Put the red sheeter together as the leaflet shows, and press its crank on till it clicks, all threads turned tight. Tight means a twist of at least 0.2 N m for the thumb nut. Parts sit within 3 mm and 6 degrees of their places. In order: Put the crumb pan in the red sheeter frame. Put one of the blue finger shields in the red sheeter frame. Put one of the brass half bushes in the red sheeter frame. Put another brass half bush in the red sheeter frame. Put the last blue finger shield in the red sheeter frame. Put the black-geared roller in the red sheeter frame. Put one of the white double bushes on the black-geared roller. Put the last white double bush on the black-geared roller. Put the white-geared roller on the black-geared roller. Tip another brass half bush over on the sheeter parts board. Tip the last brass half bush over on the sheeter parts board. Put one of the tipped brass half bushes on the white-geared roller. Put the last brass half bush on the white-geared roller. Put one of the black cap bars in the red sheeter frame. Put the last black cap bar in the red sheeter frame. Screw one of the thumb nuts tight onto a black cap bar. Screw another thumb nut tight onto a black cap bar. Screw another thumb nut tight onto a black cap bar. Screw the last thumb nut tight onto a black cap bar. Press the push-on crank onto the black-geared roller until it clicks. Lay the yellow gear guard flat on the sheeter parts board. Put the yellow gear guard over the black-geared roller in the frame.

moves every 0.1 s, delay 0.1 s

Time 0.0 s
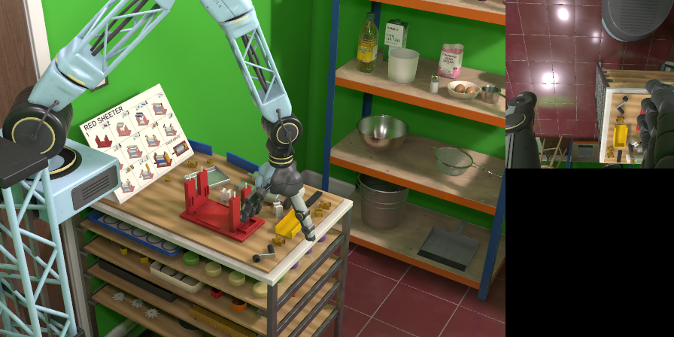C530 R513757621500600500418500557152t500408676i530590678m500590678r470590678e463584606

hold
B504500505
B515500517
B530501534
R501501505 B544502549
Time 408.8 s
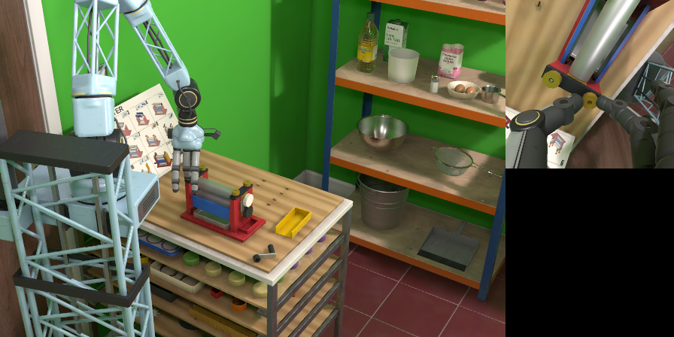C530 R444789737499600501482501402018t500478675i530595676m500519678r470595676e394618716

R500500501500526500500
hold
hold
R500500500500498500500t500507497m500487495
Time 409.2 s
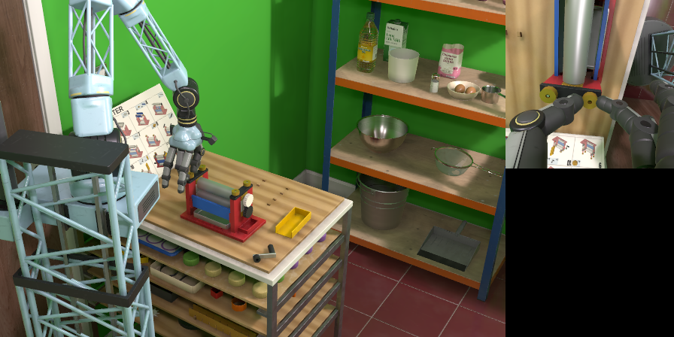C530 R444789737500600501451501413018t500478675i530595676m500519678r470595676e388620719

R500498500500495500500t500503499m500494498
R500497500500487500500t500499500m500500501
R500497500500476500500m500501500
R500497500500462500500t500499500
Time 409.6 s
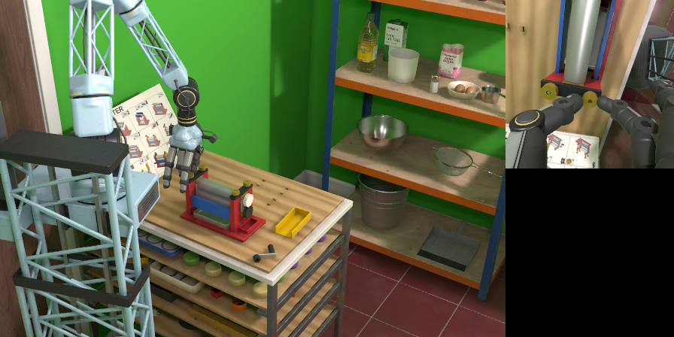C530 R444788737500600501461501408020t500478675i530595676m500521679r470595676e389619718

R501497500500451500500t500499500m500500499
R501498500500445500500t500497500m500501499
R501499500500444500500m500502499
R500500500500444500500i500510495m500504500r500510495
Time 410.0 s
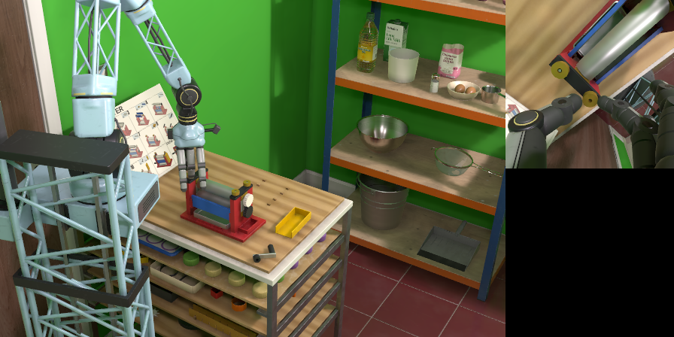C530 R444787737499600501528501404023t500476675i530595676m500522678r470595676e396616713

R500500499500444500500t500498500i500519490r500517491
R500500499500442500500t500498501i500523486r500519489
R501500500500441500500t500498501r500516489
R501500501500440500500r500512491
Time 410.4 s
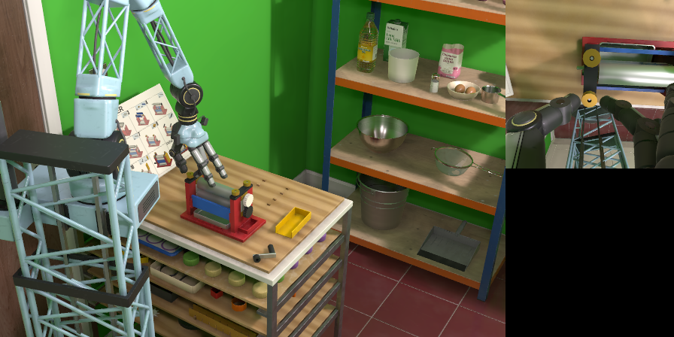C530 R444787737500600500589500454028t500474675i530616665m500525678r470612667e404614708

R500500500500440501500i500505496r500510492
R500500500500439501500
R500500500500439500500t500499500i500505496r500503497
R500499500500440500500i500505495
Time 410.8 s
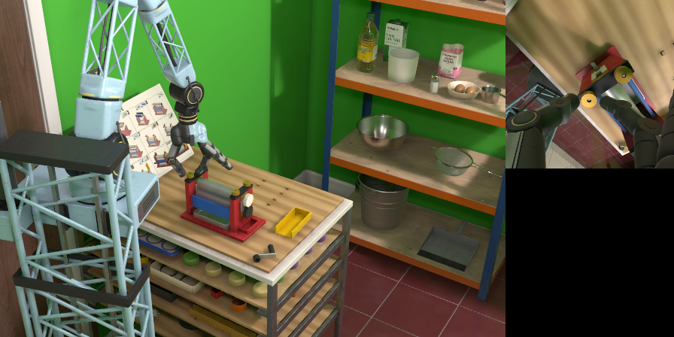C530 R445787737500600499593501537029t500473676i530620661m500525678r470624658e412612703

R499499500500440501500i500504496r500501499
R500500500500440501500i500504496r500504497
R500500500500440501500i500503497
R500500500501440500500r500502498
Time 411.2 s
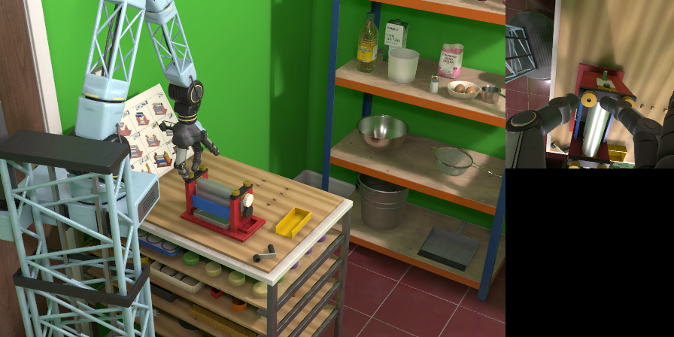C530 R444787737500600499534501594030t500472676i530620661m500525678r470624658e419612699

R500500500501439500500
R500500499500439500500i500503497
R500500499499440501500i500503497
R500500500500440501500i500503497
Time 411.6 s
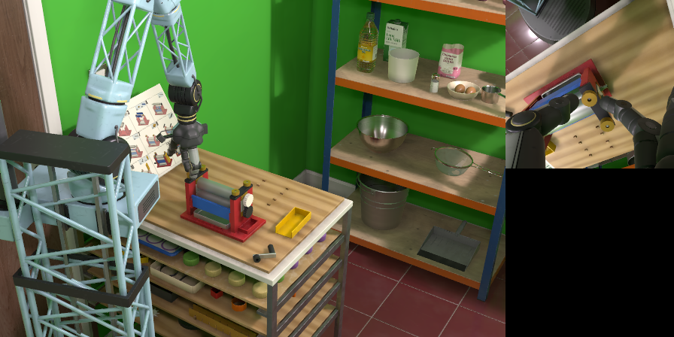C530 R444787737501600500451501587030t500472676i530619662m500525678r470625657e426612694

R500500500500440501500i500507494
R500500499500440500500
R500500499500441500500i500508493
R500501499500442501500i500503497
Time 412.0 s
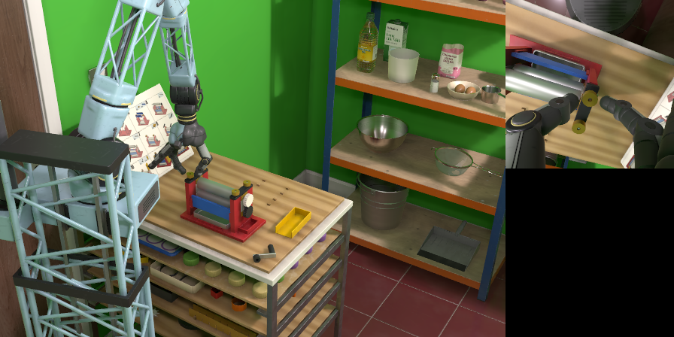C530 R444787737501600500402501520030t500472676i530623658m500525678r470625657e433612690

R500501499500443501500
R500500500500451500500
R500500500500472500500
hold
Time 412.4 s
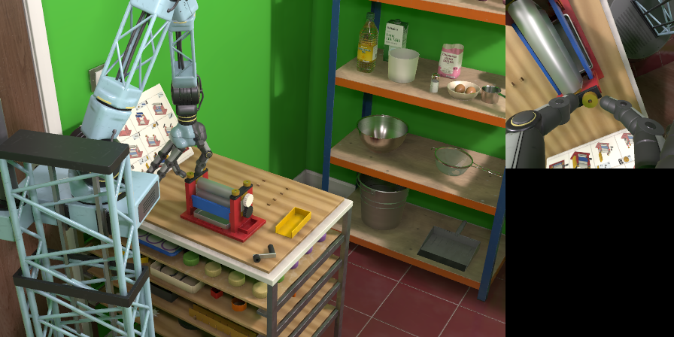C530 R444787737500600500414500450030t500472676i530625657m500525678r470625657e442614685

R500500500
hold
hold
R500500500500500500500
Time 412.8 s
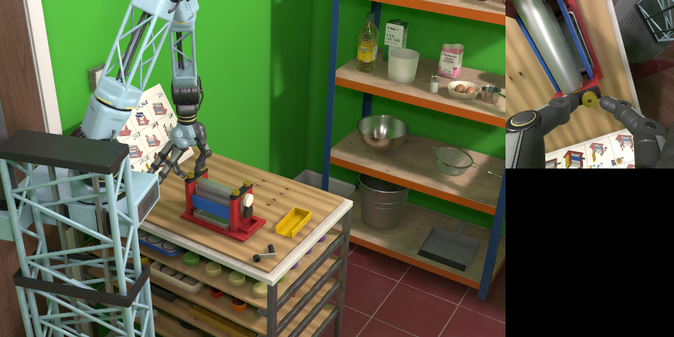C530 R444787737500600500415500448030t500472676i530625657m500525678r470625657e443614684

R500501500t500502500m500498500
R500503500500501500500t500505500m500495500
R499503500500503500500
R500502501500505500500t500505500m500495500
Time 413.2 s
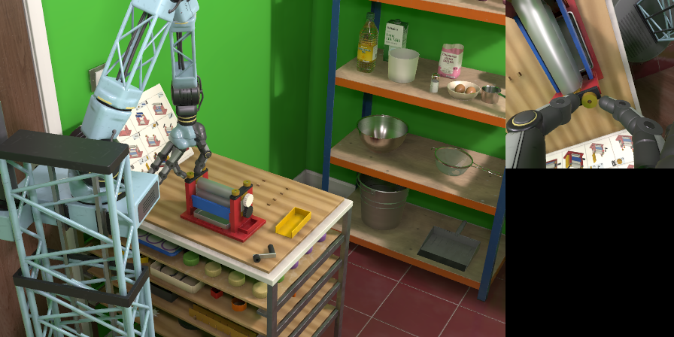C530 R444788737500600500414500449025t500474676i530625657m500523678r470625657e443615685

R500500500500511500500t500501500m500499500
R500500500500521500500t500504498i500497503m500492497r500497503
R500500500500534500500t500508497i500493506m500485494r500493506
R500500500500547500500t500510496m500483493r500493506
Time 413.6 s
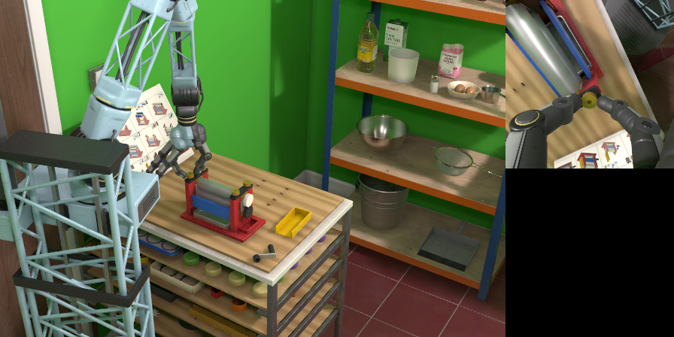C530 R444788737500600500405500468020t500477675i530624658m500520678r470624658e441614686

R500500501500555499500i500492506m500485494r500492506
R500500501500559499500t500509497i500492506m500484494r500492506
R500500501500560500500i500492506r500492506
R500500501500560500500i500492505r500492505
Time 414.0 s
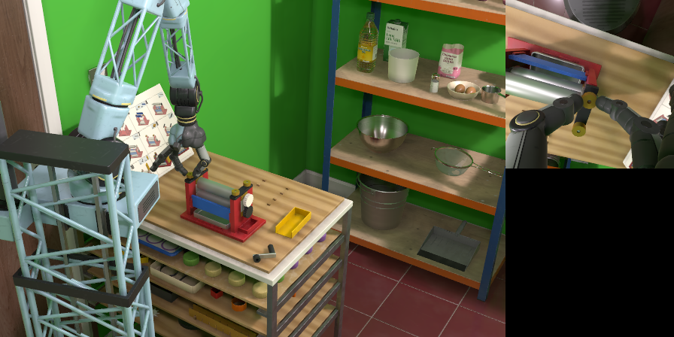C530 R444788737500600500410500543017t500478675i530614666m500519677r470614666e434613691

R501500501500559500500i500492505m500485495r500492505
R500500501500559500500i500492505r500492505
R500500500500559500500i500492505r500492505
R501500500500559500500t500510497i500492504r500493504
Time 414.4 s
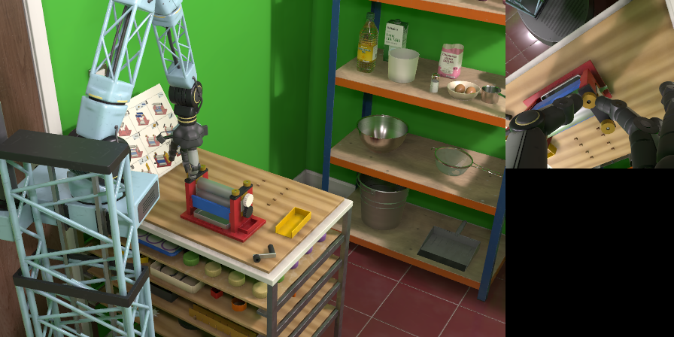C530 R444788737500600500472500596017t500478675i530604672m500518677r470604672e427612695

R500500500500559499500
R500500500500560499500
R500500500500560500500i500496501
R500500500500559500500
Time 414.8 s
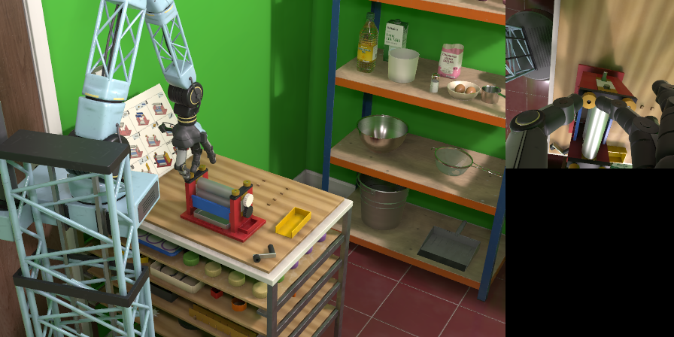C530 R444788737500600500553500585017t500478675i530597675m500518677r470599675e419612700

R500500500500559500500
R500500500500559500500
R500500500500559500500
R500500500500559500500
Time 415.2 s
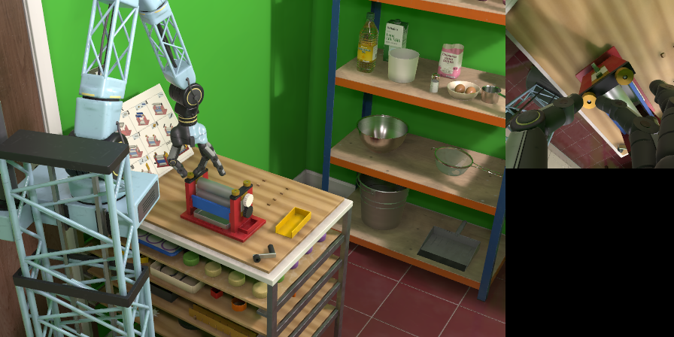C530 R445788737499600500598500518017t500478675i530594676m500518677r470599675e412613704

R499500500499560500500
R499500500499560500500
R499501500500559499500e474506516
R499501500500557499500
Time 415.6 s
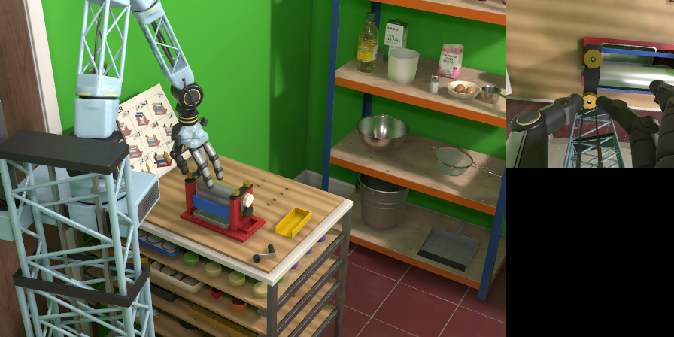C530 R445788737499600500579501439017t500479675i530594676m500519678r470599675e404614709

R499501500500556500500
R499501500500555500500
R499501500499555500500t500507497m500485494r500499500
R499500501499554500500
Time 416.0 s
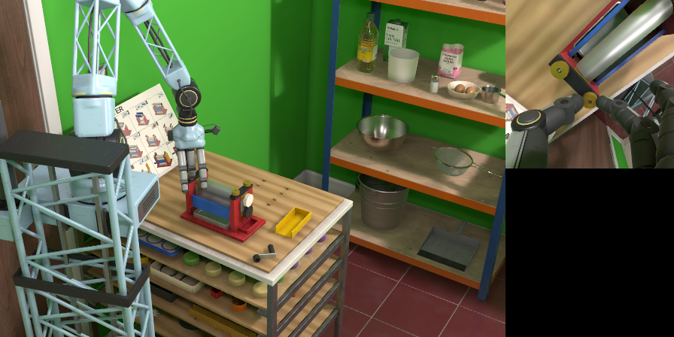C530 R444788737500600501512501401017t500479675i530594676m500519678r470599675e395617714

R499501501499553500500r500498500
R499501500500537500500m500484493r500497501
R499501500500516500500m500483493
hold
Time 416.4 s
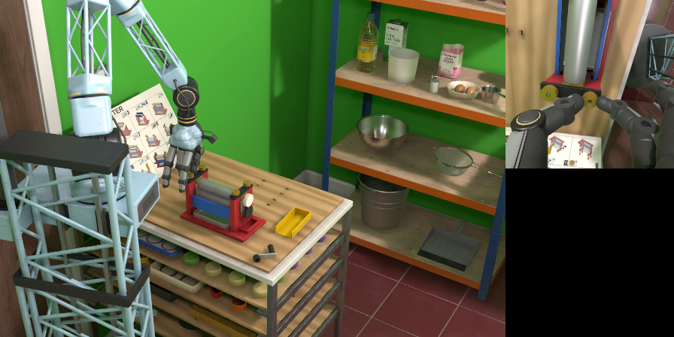C530 R444788737500600500452500412016t500480675i530594676m500519678r470596676e385621720

hold
R499500501m500486495
R499499501500496500500t500503499m500494498
R499499501500487500500t500499500m500501500
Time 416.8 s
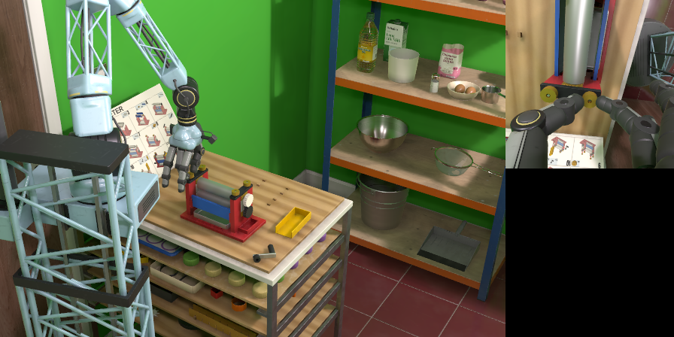C530 R444788737500600500452500412016t500480675i530594676m500519678r470595676e385621720

R500499500500475500500
R500499500500461500500t500498500
R501499499500451500500t500498500m500500499
R501499499500446500500t500497500i500502499m500502499r500502499
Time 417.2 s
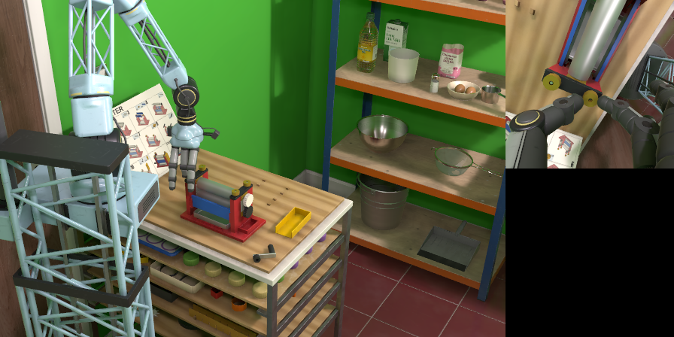C530 R444787737500600500490500401020t500478675i530594676m500522678r470595676e389618717

R501499500500444500500t500497500m500503499
R500500500500444500500t500497500i500510495m500504500r500510495
R500500500500443500500t500497501i500515492m500503501r500516491
R500500500500443500500t500497501i500521488r500516490
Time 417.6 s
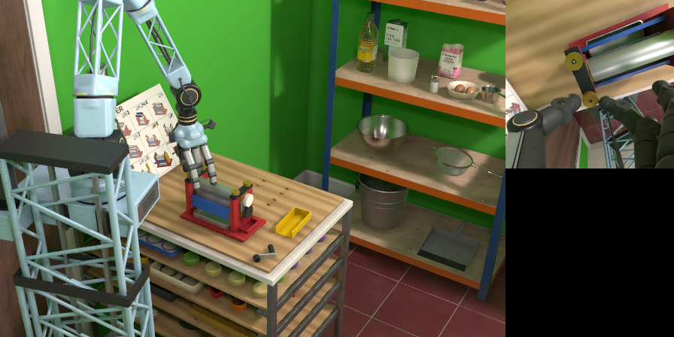C530 R444787737500600500563500422026t500475675i530600673m500525677r470601673e398615711

R501499500500442500500r500516489
R500500500500442501500i500512491r500512491
R500500500500441501500i500508493r500510492
R500500500500440500500i500506495r500506495
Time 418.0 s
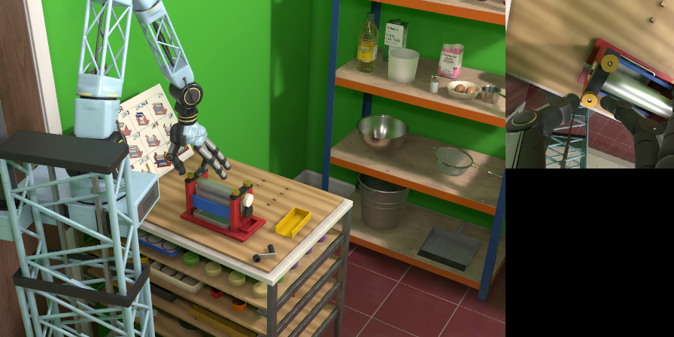C530 R444787737500600500600500493030t500473675i530619662m500526678r470619661e407613706

R500499500500440500500i500504497r500504497
R499500500500440500500
R500500500500440500500
R500500500500439500500
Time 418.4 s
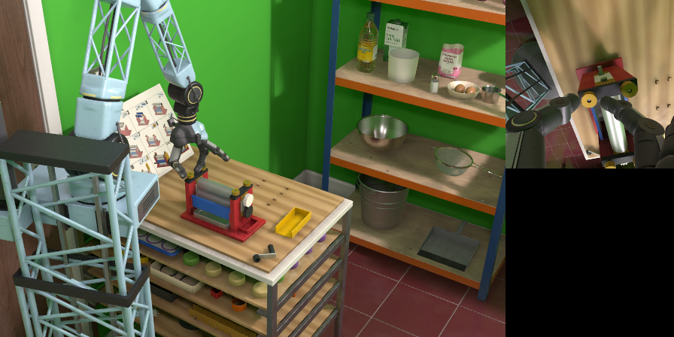C530 R444787737500600500571500570030t500473675i530625657m500526678r470625657e414612702

R500499500500439501500
R500500500500440501500
R500500500500440500500
R500500499500440500500
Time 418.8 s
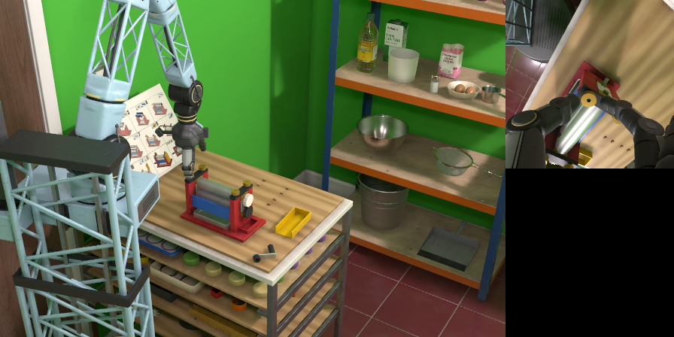C530 R444787737500600500494500600030t500473675i530624657m500526678r470624657e422612697

R500500499500440500500
R500500499500440501500
R500500500500440501500
R500500500500440500500
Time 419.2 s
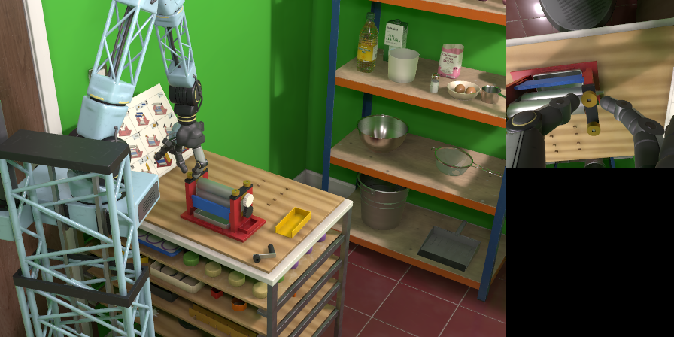C530 R444787737500600500421500561030t500473675i530624657m500526678r470624657e429612693

R500500499500441500500
R500501499500442500500
R500501499500443500500
R500500500500449500500
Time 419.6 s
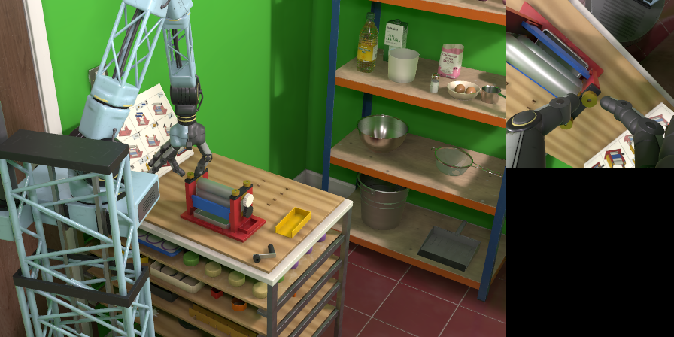C530 R444787737500600500402500482030t500473675i530624657m500526678r470624657e437613688

R500499500500470500500
R500500500500489501500
hold
R500500500500501500500
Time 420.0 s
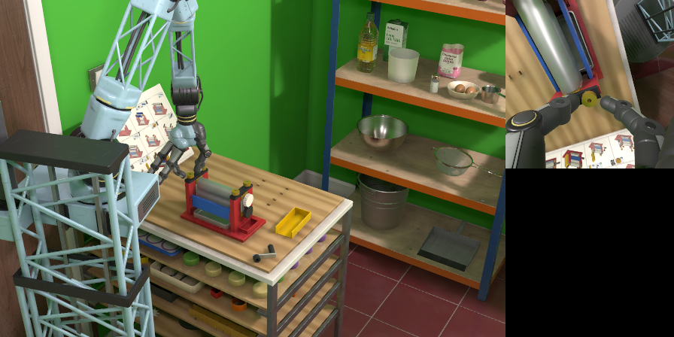C530 R444787737500600500415500447030t500473675i530624657m500526678r470624657e442614685

hold
R500500500
hold
R501502500t500503500m500496500
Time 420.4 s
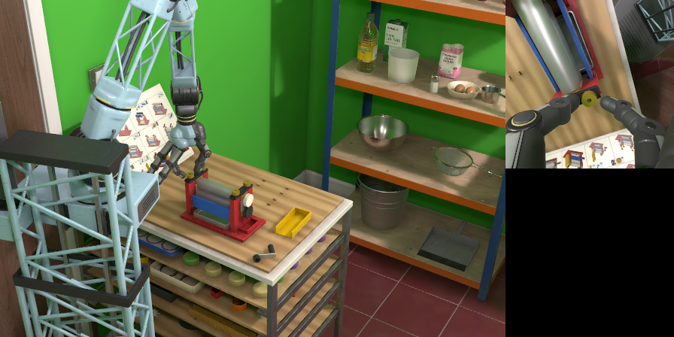C530 R444787737500600500415500448030t500473675i530624657m500526678r470624657e442614685

R500503500500502500500t500504500m500495500
R499503500500504500500m500495500
R500502500500506500500t500504500m500495500
R500500500500514500500t500501500m500497499
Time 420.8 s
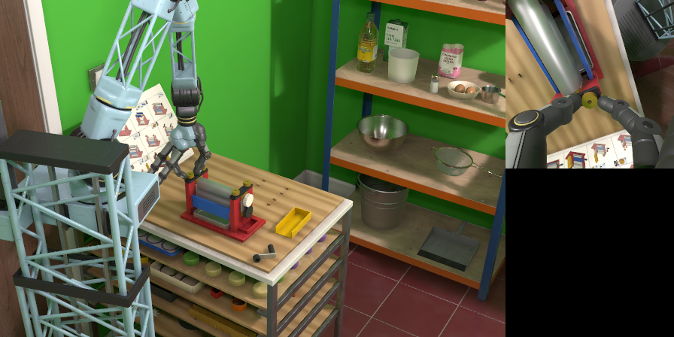C530 R444788737500600500413500451022t500476675i530624657m500522678r470624657e442615686

R500500500500526500500t500505498i500497502m500491496r500495504
R500500500500540500500t500509497i500493506m500485494r500493506
R500500501500551500500t500510497i500493506m500484494r500493506
R500499501500557500500t500510497i500492506r500492506
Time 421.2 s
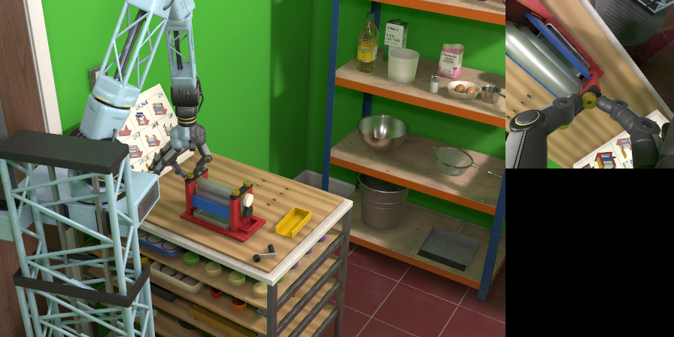C530 R444788737500600500400500491018t500478675i530620661m500519677r470620661e439614688

R500499501500559500500i500492506m500484495r500492506
R500500501500560500500i500492506r500492506
R500500501500560500500i500492505m500484494r500492505
R500500501500559500500t500510496i500492505r500492505
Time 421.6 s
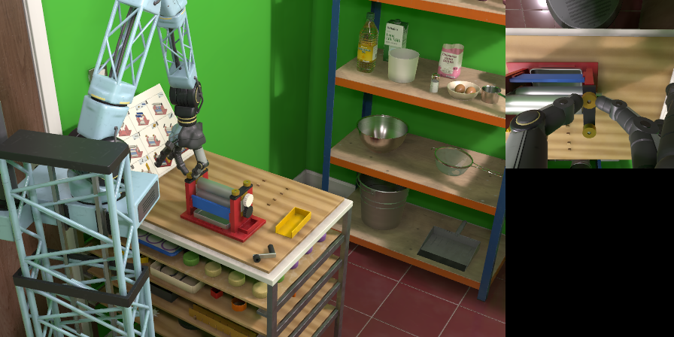C530 R444788737500600500426500568017t500478675i530611668m500519678r470611668e431613693

R501500500499559500500i500494504r500492505
R501500500499559500500i500493504r500492505
R500500500500560500500
R500500500500560499500i500498501r500497501
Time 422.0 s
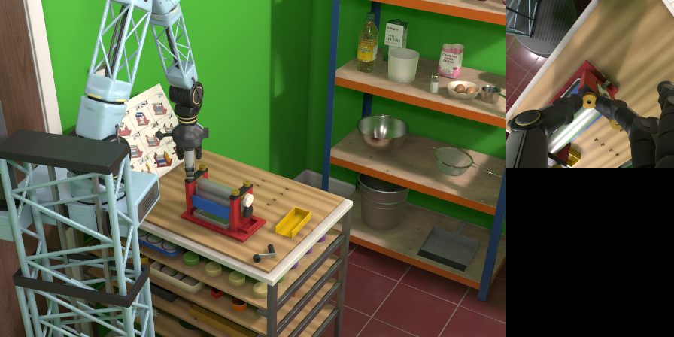C530 R444788737500600500501500600017t500478675i530602673m500518677r470601674e424612697

R500500500500559499500i500498501
R500500500500559500500
R500500500500559500500r500497501
R500500500500559500500
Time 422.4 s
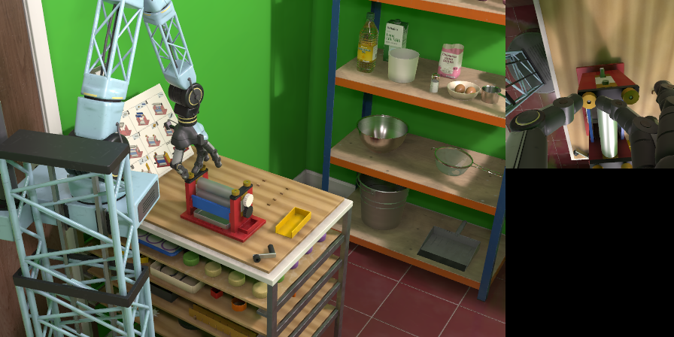C530 R444788737500600500575500566017t500478675i530600675m500518677r470599674e417612701

R500500500499559500500i500498500r500496502
R500500500500560500500e477504514
R500500500500560500500i500498501
R499500500500559499500i500497501
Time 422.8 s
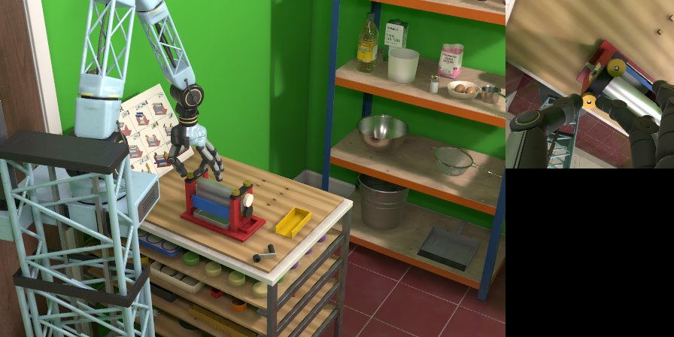C530 R445788737499600500599501488017t500478675i530597675m500518677r470595676e409614706

R499500500499559499500
R499500500499558500500
R499500500500557500500
R499500500500556500500
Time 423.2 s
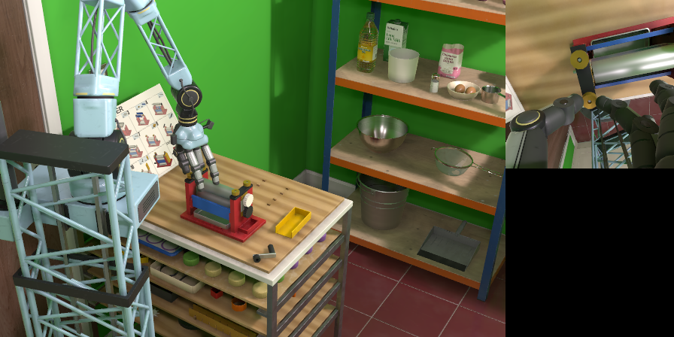C530 R444788737499600500559500419017t500479675i530594676m500519678r470595677e399616712

R499500500500555500500
R499500501500554500500
R499500501499554500500
R499500501499548500500
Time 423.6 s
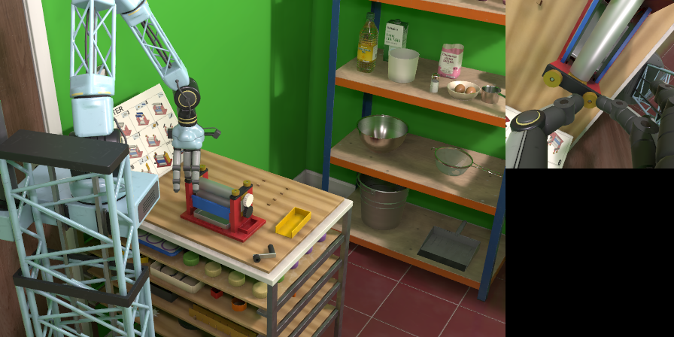C530 R444788737500600501485501401017t500479675i530594676m500519678r470595677e391619717

R499500501499528500500
R500500500500510500500
R500501500
hold
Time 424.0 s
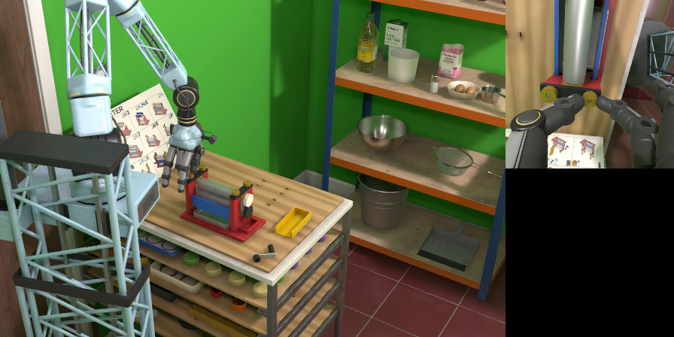C530 R444788737500600500451500413016t500480674i530594676m500519678r470595677e384622721

Rt500507498m500485494
R500500500500498500500t500503499m500493498
R500500500500497500500t500499500m500500501
R500499500500490500500m500501500
R500499500500480500500t500499500
